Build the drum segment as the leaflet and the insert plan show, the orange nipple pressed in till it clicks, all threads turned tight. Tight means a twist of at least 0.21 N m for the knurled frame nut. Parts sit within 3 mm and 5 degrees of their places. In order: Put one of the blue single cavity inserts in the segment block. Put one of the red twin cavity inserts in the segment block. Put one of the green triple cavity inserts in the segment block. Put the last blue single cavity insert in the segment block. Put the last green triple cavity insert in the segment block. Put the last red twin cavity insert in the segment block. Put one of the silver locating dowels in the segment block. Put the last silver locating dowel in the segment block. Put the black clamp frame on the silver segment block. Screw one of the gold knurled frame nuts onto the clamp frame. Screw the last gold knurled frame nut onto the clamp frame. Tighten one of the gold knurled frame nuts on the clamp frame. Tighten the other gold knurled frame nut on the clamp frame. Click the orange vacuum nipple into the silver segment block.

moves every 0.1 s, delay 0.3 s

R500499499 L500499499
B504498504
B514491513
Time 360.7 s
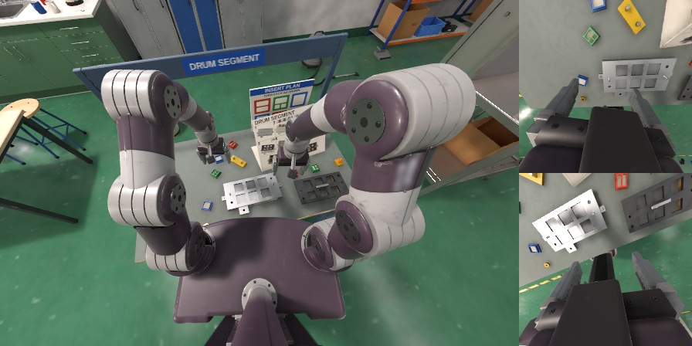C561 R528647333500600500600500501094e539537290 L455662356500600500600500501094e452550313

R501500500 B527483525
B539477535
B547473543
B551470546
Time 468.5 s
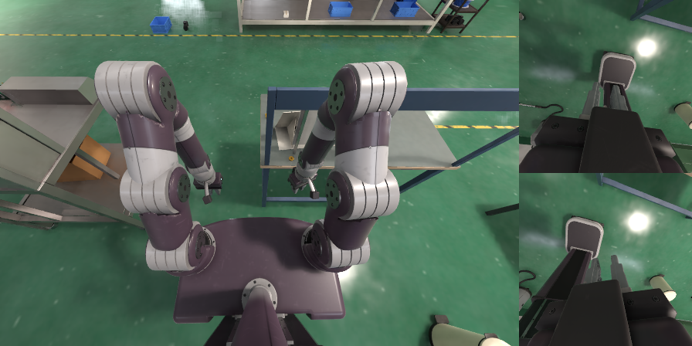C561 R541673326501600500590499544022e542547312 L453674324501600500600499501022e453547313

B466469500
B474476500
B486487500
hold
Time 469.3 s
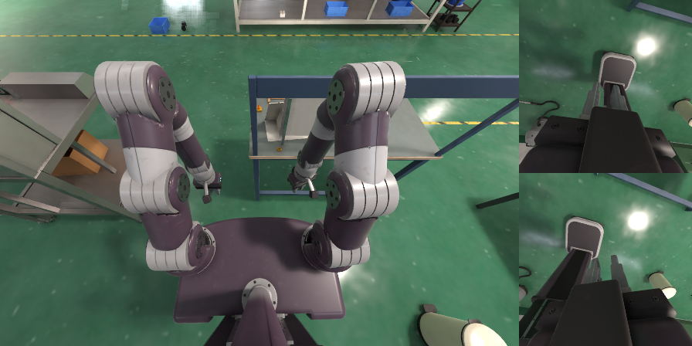C561 R540673327501600500590499544022e540548313 L452674324501600500600499501022e451547314

hold
hold
hold
hold
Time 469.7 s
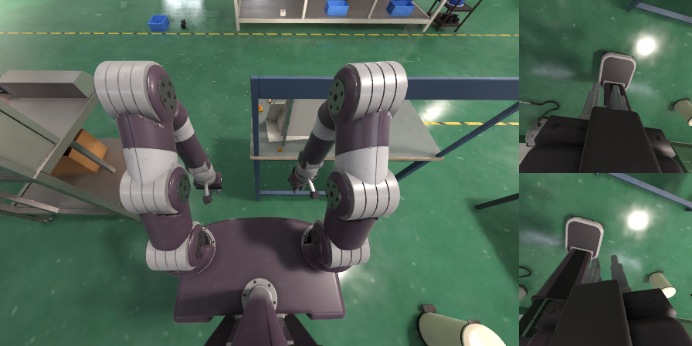C561 R540673327501600500590499544022e540547314 L452673324500600500600500501022e451547314

hold
R500502506501502500528
R498507517502504501500
R496514534503508502500
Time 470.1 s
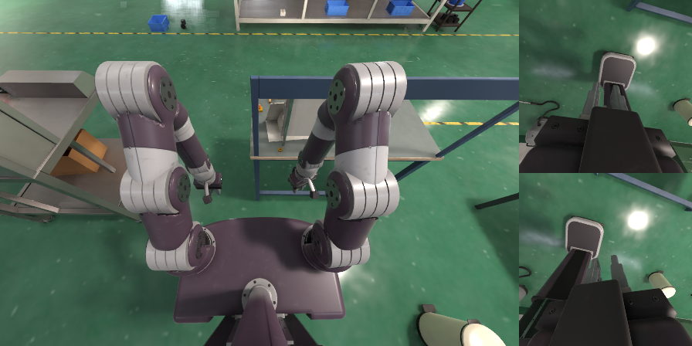C561 R541673327501600500590499543022e541548313 L453674324500600500600500501022e452547314

R494519548504511502500
R493522556505512502500
R492524560505513502500
R492524560506514501500
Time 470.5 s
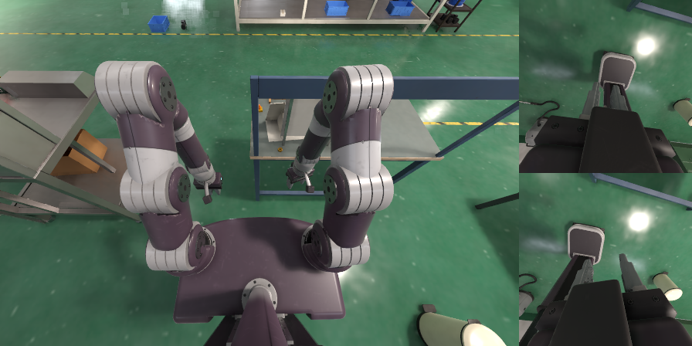C561 R539678340499600503594500534050e540554321 L453674324500600500600500501022e452547314

R493523561507514501500
R493523560507514501500
R493523561507514501500
R493523560507514500500
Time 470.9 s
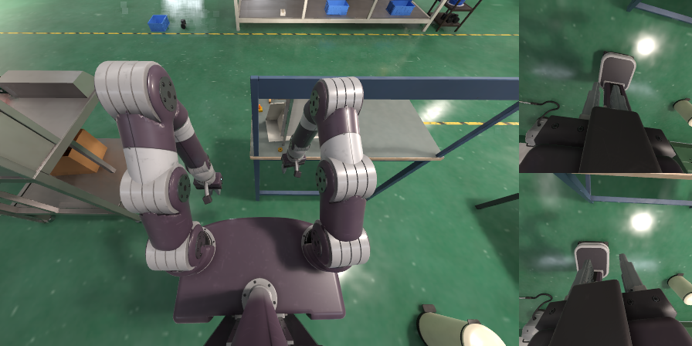C561 R536690368499599511599500513050e539568332 L453674324500600500600500501022e452547314

R493523560507513500500
R494522559506513500500
R494522555506513500500
R496521542506510500500
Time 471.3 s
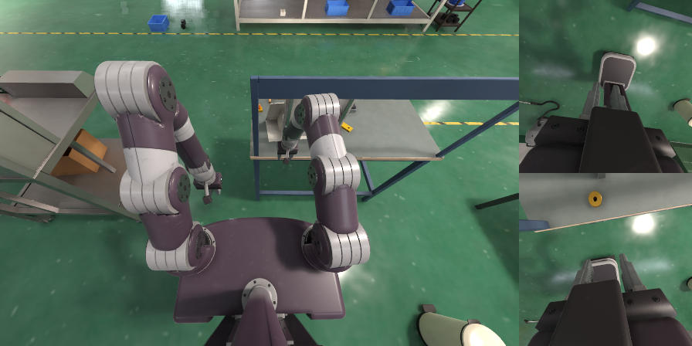C561 R534700393502598518600500494050e537585341 L453674324500600500600500501022e452547313

R497521528505506500500
R499519515503503500500
R500515505
R500508500
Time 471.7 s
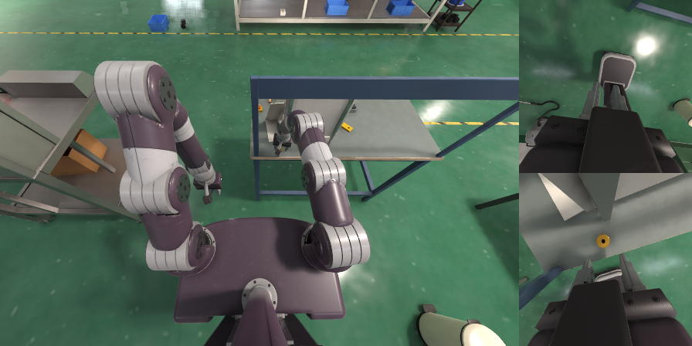C561 R532709409504597523598500481050e535605345 L453674324500600500600500501022e452547313

R500503499
hold
hold
hold
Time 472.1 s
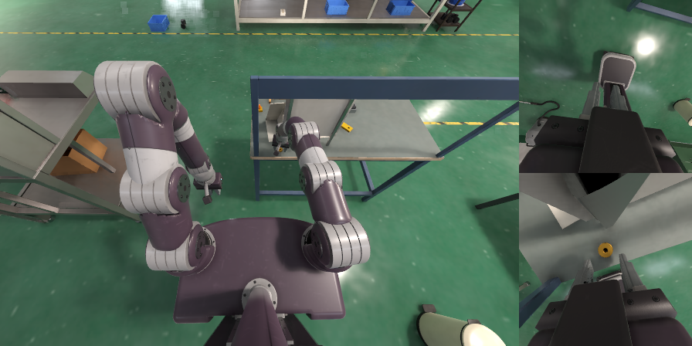C561 R532713410504597523598500481050e535610345 L453674324500600500600500501022e452547313

hold
R500498499
R500498498
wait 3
R501498501503503499500
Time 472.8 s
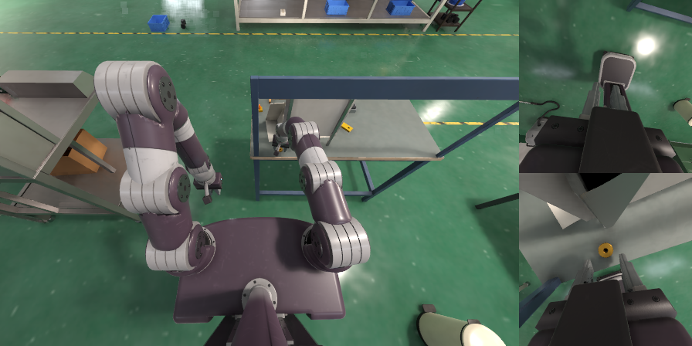C561 R532712410504597524598500481050e535610345 L453674324500600500600500501022e452547313

R502498503506506498500
R503498505512511496500
R504498507516515494500
R503497508519517494500e486509489
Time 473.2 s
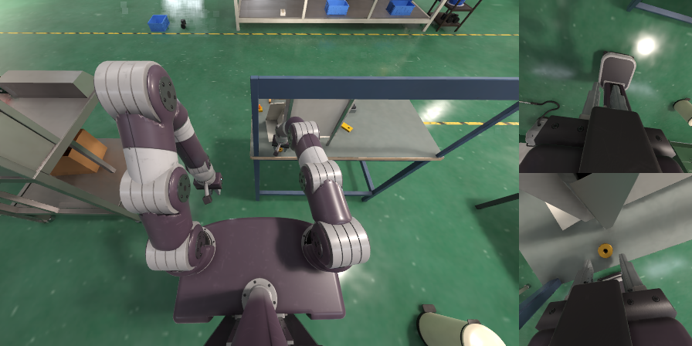C561 R533712411508595529597499475050e534609345 L453674324500600500600500501022e452547313

R502496508519517493500
R502496505515514494500
R502497503510509495500
R502498502
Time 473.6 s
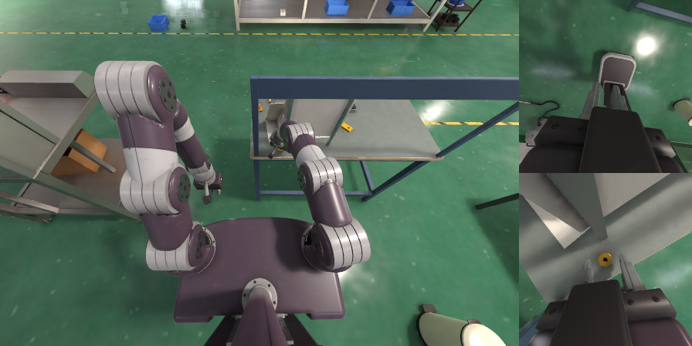C561 R534712414525585547589500454050e529611341 L453674324500600500600500501022e452547313

hold
hold
R501499498500501500500
hold
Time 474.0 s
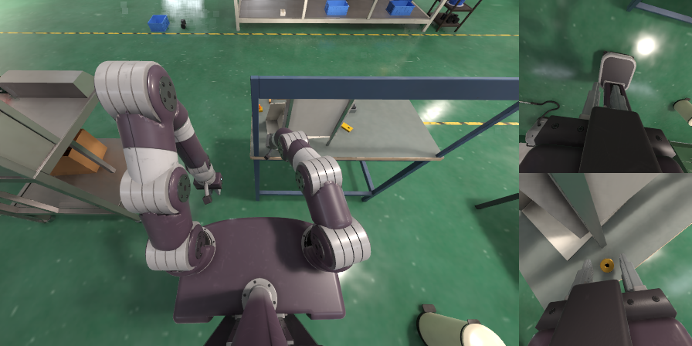C561 R534711415530581550586500449050e527615339 L453674324500600500600500501022e452547313

hold
R500504500495496503500
R500509501490492505500
R500513501489491506500
R500514500491493505500
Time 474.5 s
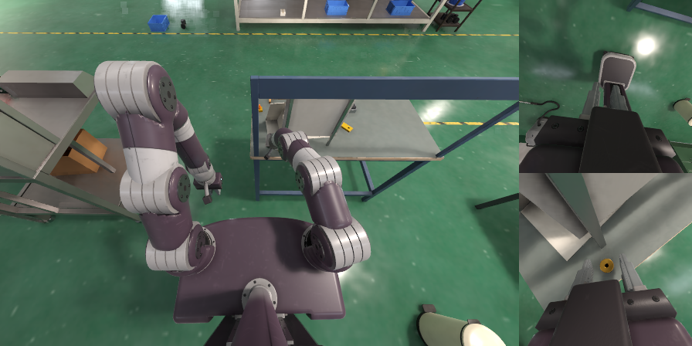C561 R534711415530581550586500449050e528615340 L453674324500600500600500501022e452547313

R500513499495496503500
R500511498498498501460
R500506498500499500460
R500501499501500500465
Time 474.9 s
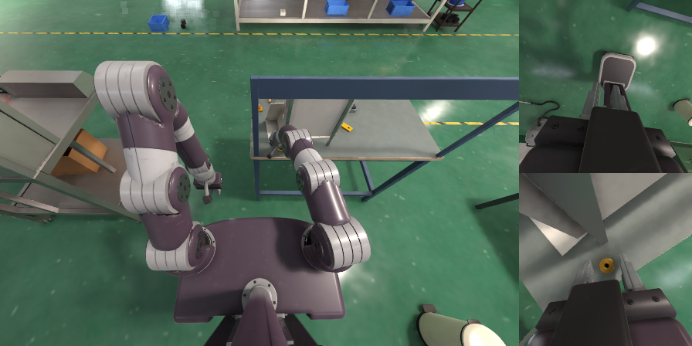C561 R534717416519590540591500458050e531618343 L453674324500600500600500501022e452547313

hold
R500499498
R500493499
R500483498
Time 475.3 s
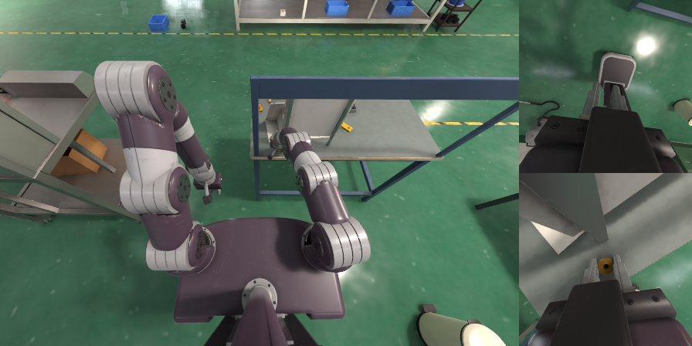C561 R534719416518590540591500459029e531620344 L453674324500600500600500501022e452547314

R501467496
R501458490498500501500
R503459476496500501500
R504469462494500502500
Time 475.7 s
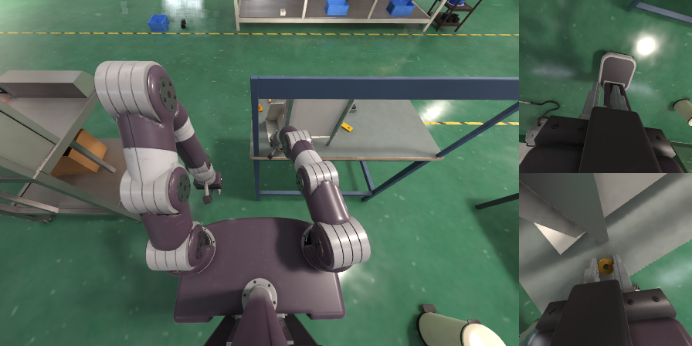C561 R534715415518590540591500459029e531613343 L453674324500600500600500501022e452547313

R506474449493500503500
R507477442491501503500
R507478438491501503500
R506479437491500503500
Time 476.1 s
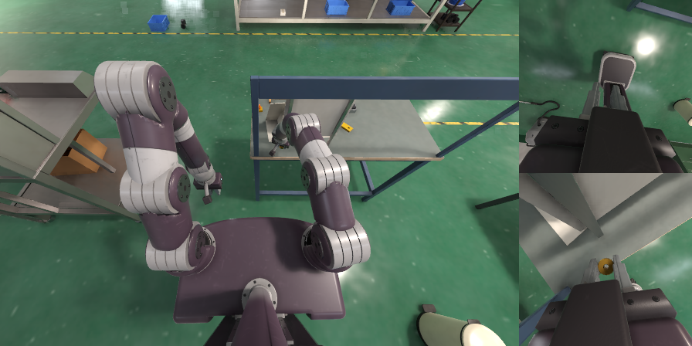C561 R535700405515592536591501459029e533591340 L453674324500600500600500501022e452547313

R507479436490500503500
R507479437490500504500
R507479437491500504500
R507479437491500503500
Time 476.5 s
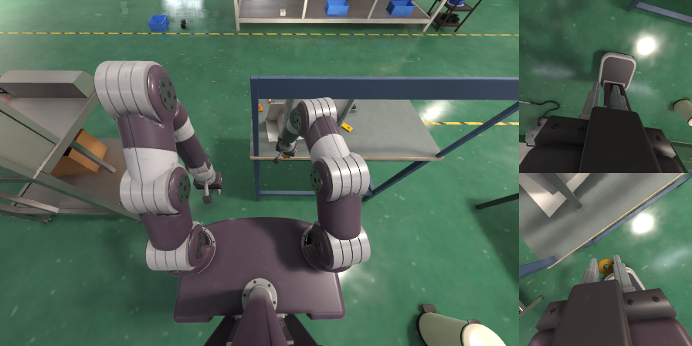C561 R537690377511596524591500459029e535574331 L453674324500600500600500501022e452547314

R506479436490501503500e506466485
R506479436490501504500e507467487
R506480438491500504500e507470489
R505482443492500503500e507476488
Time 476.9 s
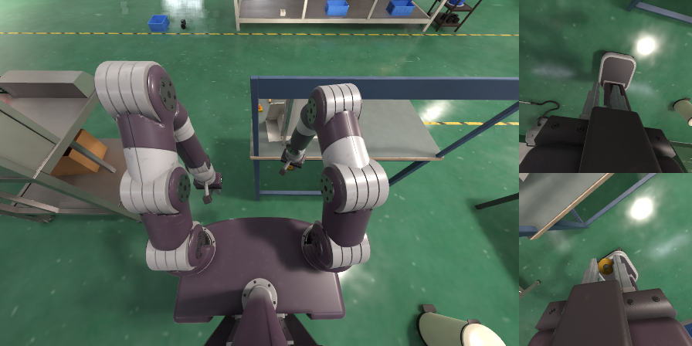C561 R539683355506599514591500459029e538559322 L453674324500600500600500501022e452547314

R504487456493500502500
R502493471495500502500
R501497484e503497495
Re502500495
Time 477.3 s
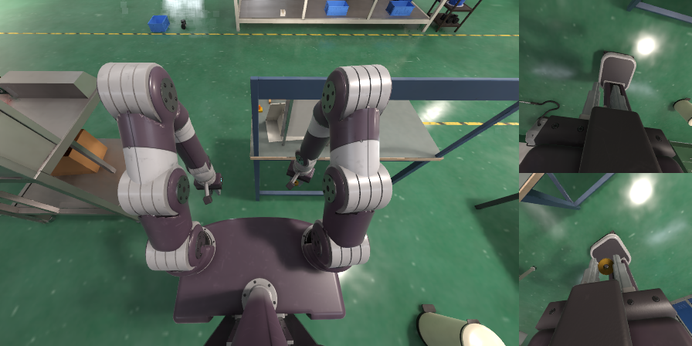C561 R541675332501600504591500458029e541549317 L453674324500600500600500501022e452548314

hold
hold
hold
hold
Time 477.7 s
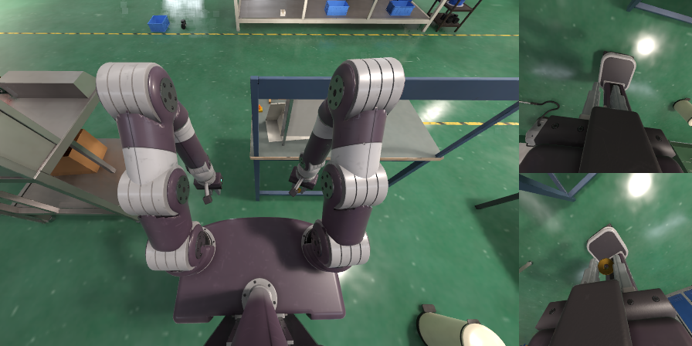C561 R541673327500600501591500458029e541547315 L453674324501600500600499501022e452547313

B500501499
B501504497
B503508495
B505512493
B506515491
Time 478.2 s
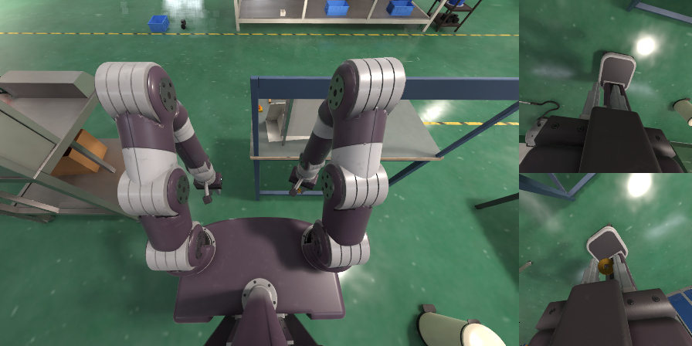C561 R541673327500600501591500459029e541547316 L453674324500600500600500501022e451547314

B506519489
B507522486
B509525484
B511529482
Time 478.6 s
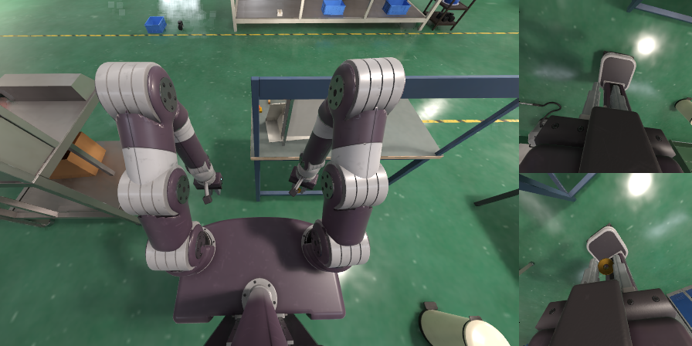C561 R541673327500600501591500459029e540548316 L453674324500600500600500501022e450547314

B512532481
B513534479
B514538476
B515540475
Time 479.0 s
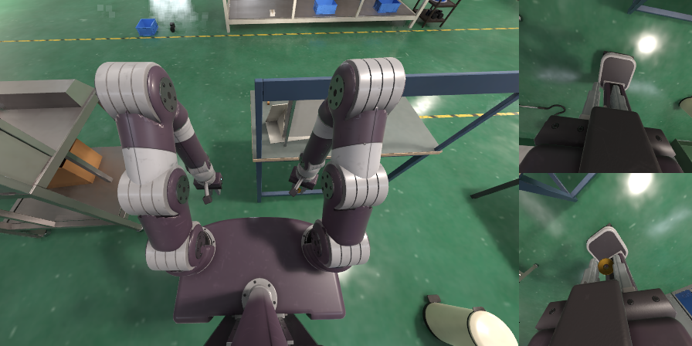C561 R541673327500600501591500459029e539548316 L452674324500600500600500501022e450547315

B516543473
B518547471
B518549470
B520552468
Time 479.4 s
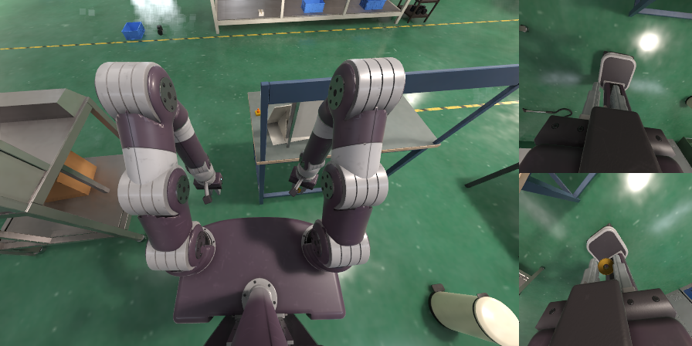C561 R541673327500600501591500459029e539548316 L453674324500600500600500501022e450547315

B520553467
B521556465
B523559463
B524560462
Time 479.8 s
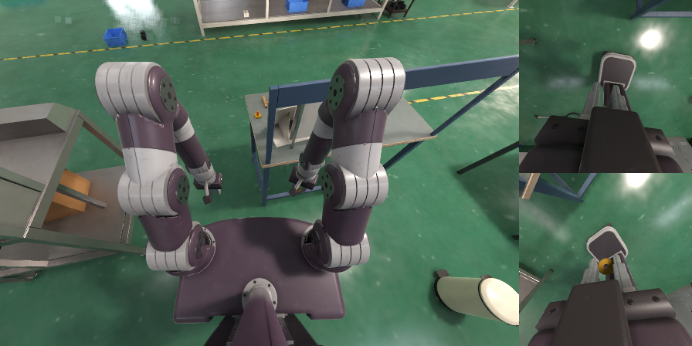C561 R541673327500600501591500459029e539548316 L453674324501600500600499501022e450547316

B525563461
B525564460
B525565459
B526568458
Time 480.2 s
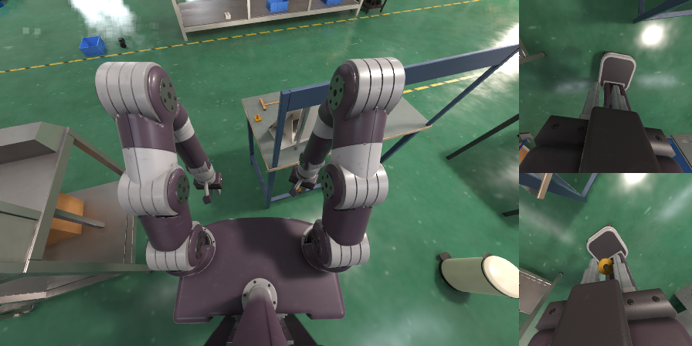C561 R541673327500600501591500459029e538548317 L453674324500600500600500501022e449547316

B527570456
B528570456
B528572455
B528572455
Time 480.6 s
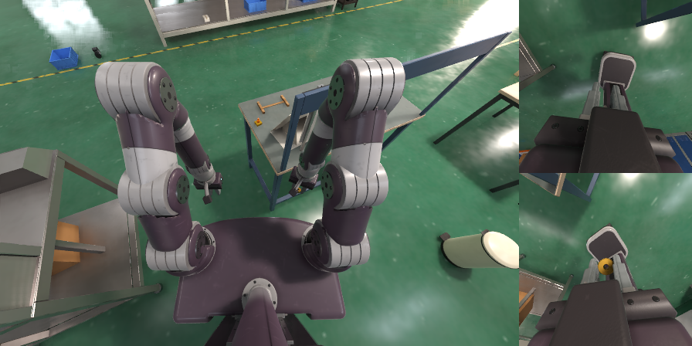C561 R541673327500600501591500459029e538548317 L453674324500600500600500501022e449547316

B529573454
B530574454
B529574454
B529574454
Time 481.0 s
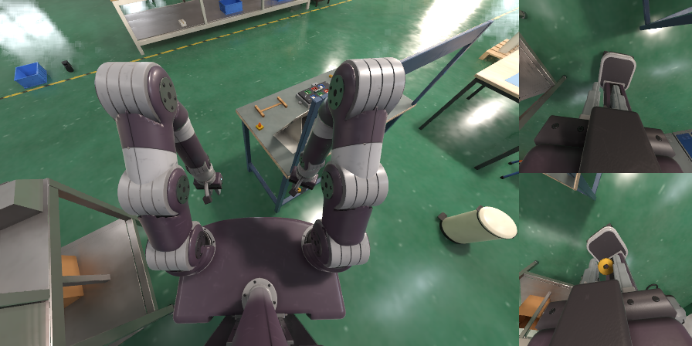C561 R541673327501600501591500459029e539548317 L453674324501600500600499501022e449547316

B529574454
B530575453
B530575453
B530575453
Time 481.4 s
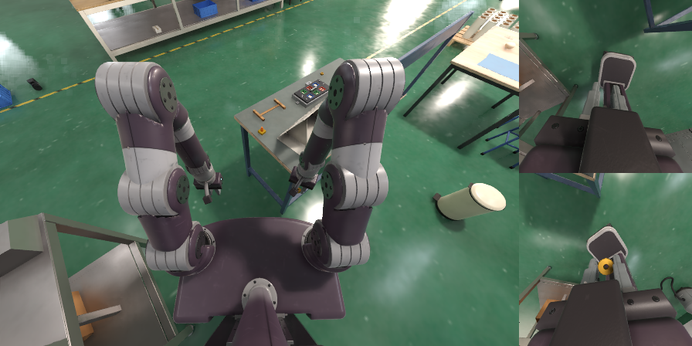C561 R541673327501600501591500459029e539548317 L453674324501600500600499501022e449547316

B529573454
B529573454
B528572455
B528571456
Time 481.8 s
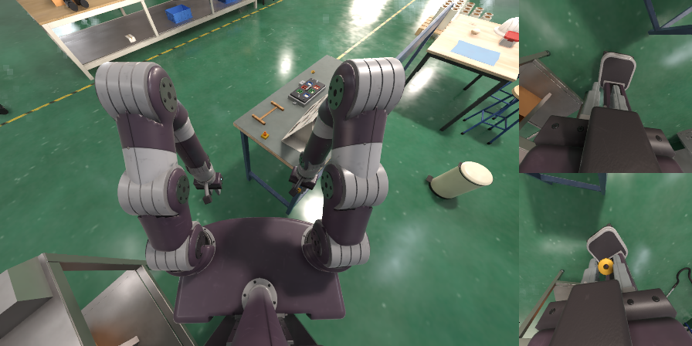C561 R541673327501600501591500459029e542548316 L453674324501600500600499501022e452547314

B527570456
B527569456
B526567458
B526566459
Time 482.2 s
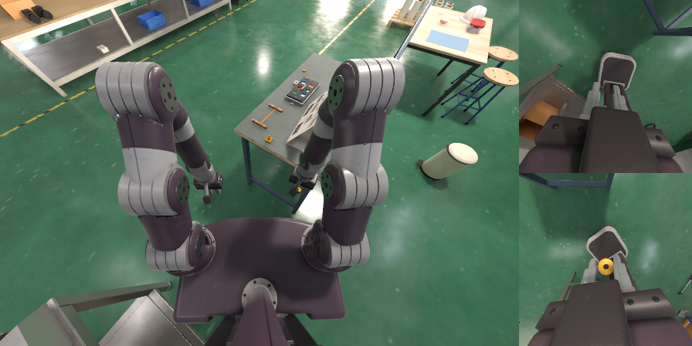C561 R541673327501600501591500459029e539547317 L453674324501600500600499501022e449547316

B525564460
B525563461
B524562462
B523559463
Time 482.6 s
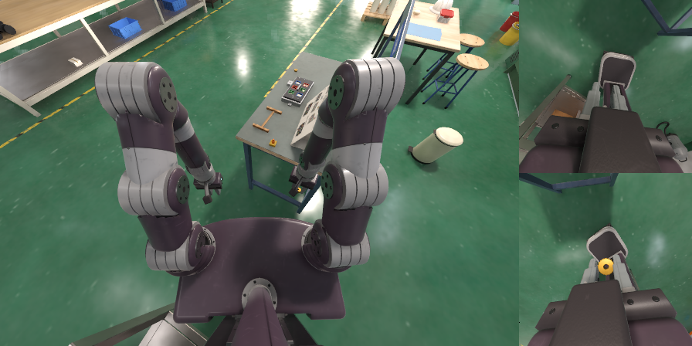C561 R542673327501600501591500459029e539548316 L453674324501600500600499501022e450547316

B522556464
B521555466
B520553467
B519550469
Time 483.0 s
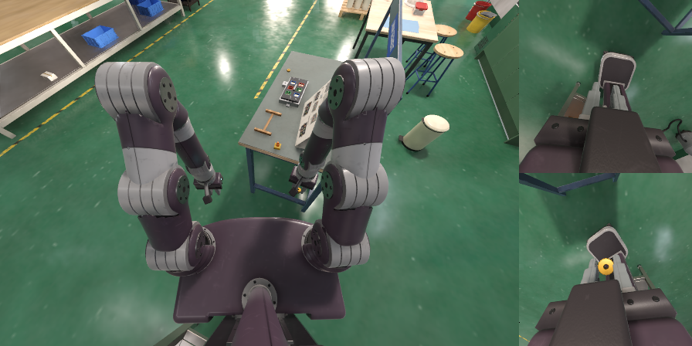C561 R542673327501600501591500459029e542547316 L453674324501600500600499501022e453547314

B518546471
B516544473
B515541475
B514539476
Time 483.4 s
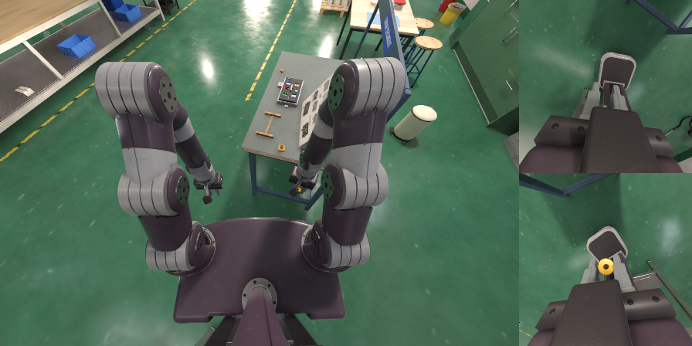C561 R542673327501600501591500459029e540547316 L453674324501600500600499501022e450547315

B513535478
B512532479
B511529481
B510526484
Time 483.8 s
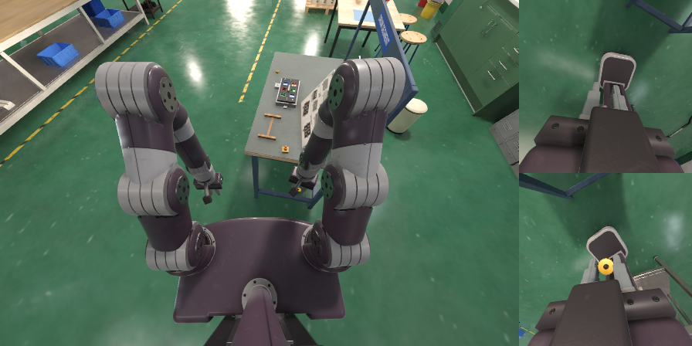C561 R541673327501600501591500459029e540547316 L453674324501600500600499501022e451547314

B508523487
B507519488
B506516490
B505513492
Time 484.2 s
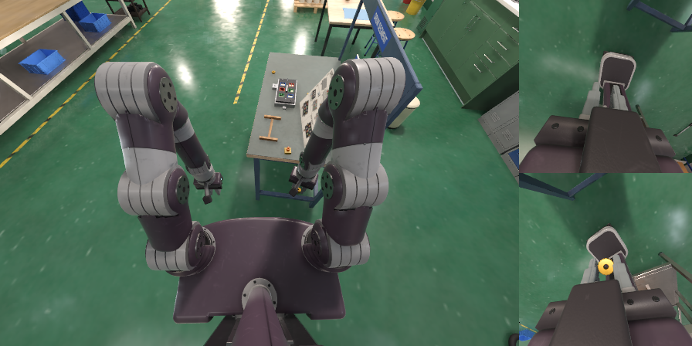C561 R542673327501600501591500459029e542547315 L453674324501600500600499501022e452547313

B503509495
B502505497
hold
B501503497
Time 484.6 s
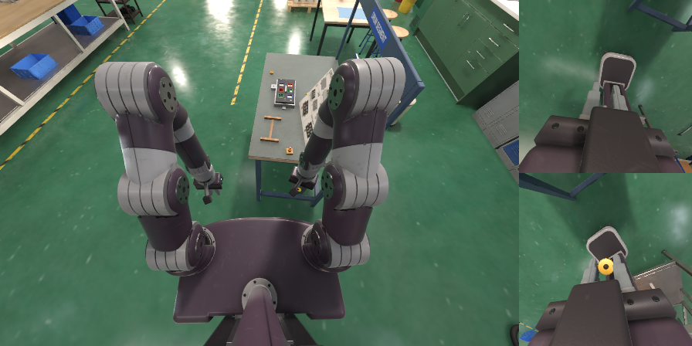C561 R542673327501600501591500459029e542547315 L453674324501600500600499501022e452547314

B501506494
B503511490
B504516487
B506520483
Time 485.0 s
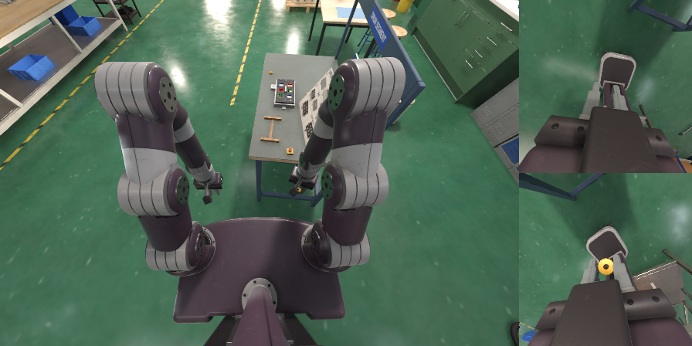C561 R541673327500600501591500459029e540547316 L452674324500600500600500501022e451547314

B507524479
B509528476
B510533472
B511537468
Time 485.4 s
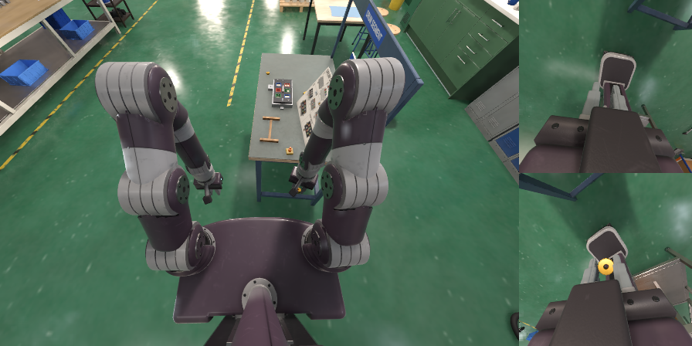C561 R541673327500600501591500459029e540548316 L453674324500600500600500501022e451547315

B512541465
B514545462
B516548458
B516551456
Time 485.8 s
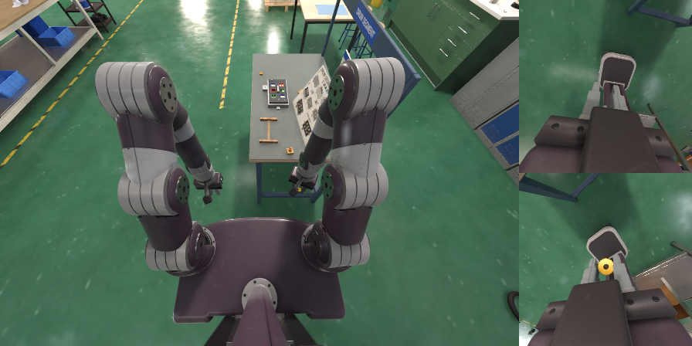C561 R541673327500600501591500459029e541548316 L452674324500600500600500501022e451547314

B517555452
B519557450
B520560448
B521563446
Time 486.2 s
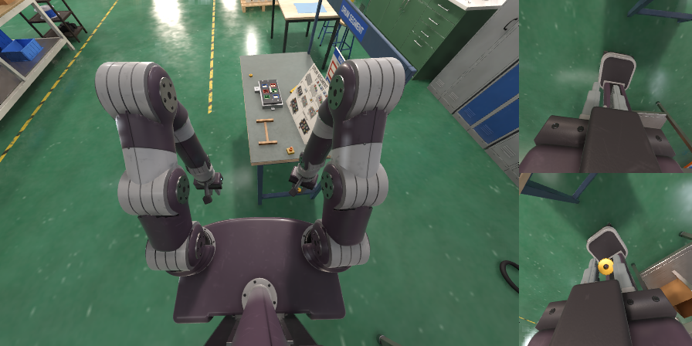C561 R541673327500600501591500459029e541548316 L453674324500600500600500501022e451547314

B521564444
B522566442
B523569440
B524570439
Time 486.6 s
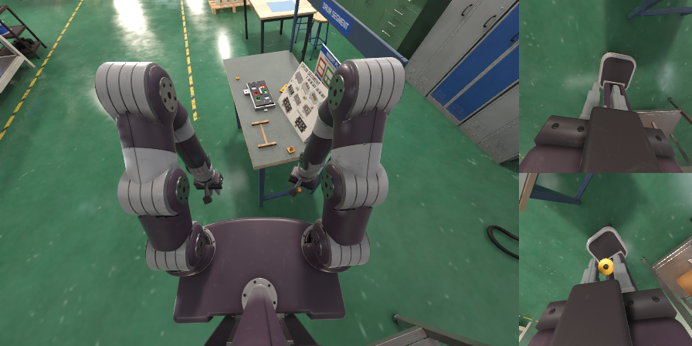C561 R541673327500600501591500459029e539548316 L453674324500600500600500501022e450548316

B525572437
B525574436
B525575435
B525574435
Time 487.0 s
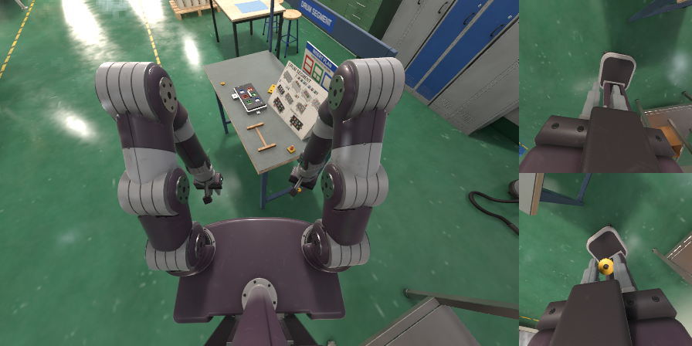C561 R541673327500600501591500459029e539548316 L453674324500600500600500501022e449547316

B525574436
B525575435
B525574435
B526575435
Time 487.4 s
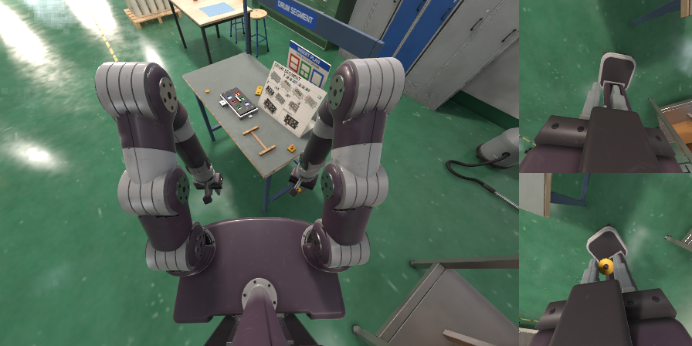C561 R542673327501600501591500459029e539548316 L453674324501600500600499501022e450547316

B525573437
B525572437
B524570438
B523569439
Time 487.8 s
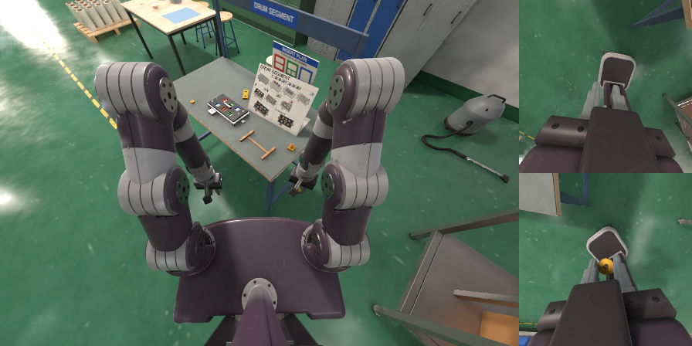C561 R541673327500600501591500459029e539548316 L453674324500600500600499501022e449547316

B522568441
B522566443
B522564444
B520560448
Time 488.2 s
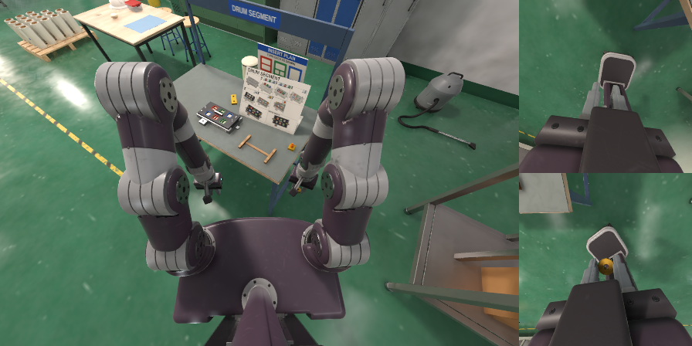C561 R541673327501600501591500459029e539548316 L453674324501600500600499501022e450547316

B519559449
B518556451
B517553454
B516550457
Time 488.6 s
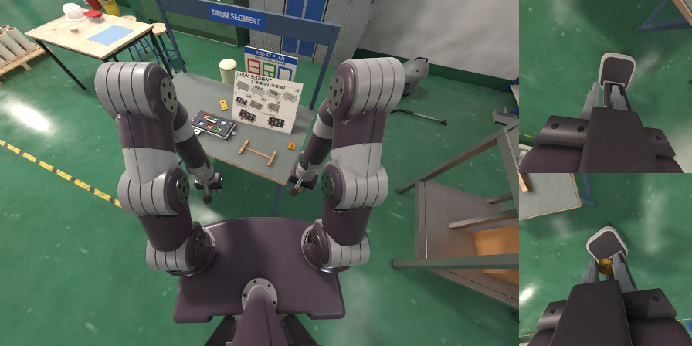C561 R542673327501600501591500459029e542547316 L453674324501600500600499501022e452547314

B515546460
B513543463
B512538467
B511535470
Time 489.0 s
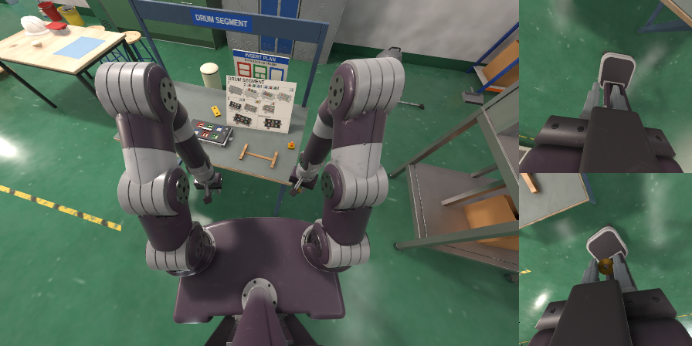C561 R542673327501600501591500459029e542548316 L453674324501600500600499501022e452547314

B509530474
B507526478
B506521482
B505517485
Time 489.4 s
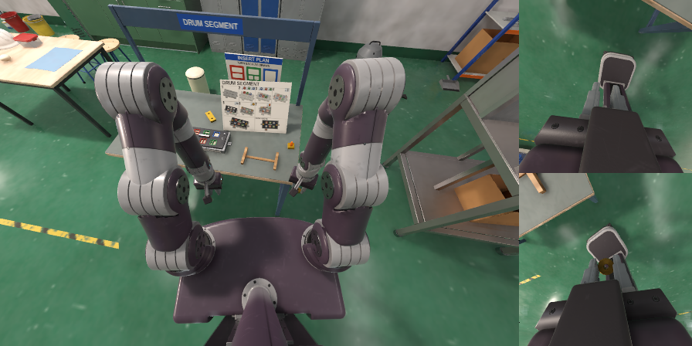C561 R542673327501600501591500459029e541547315 L453674324501600500600499501022e451547314

B504513489
B503509492
hold
B504506499
